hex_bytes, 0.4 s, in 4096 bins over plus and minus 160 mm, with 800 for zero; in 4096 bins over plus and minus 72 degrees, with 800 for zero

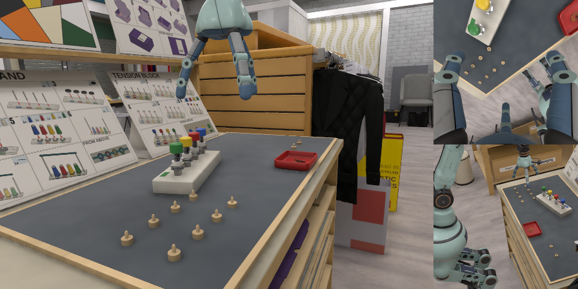R 15 15 519, -1 100 0, 98 1 -19, 142, tips 0 -82 147, 71 41 147, -71 41 147. Base. Camera 221, -1 21 98, 100 4 0

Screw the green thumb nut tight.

done
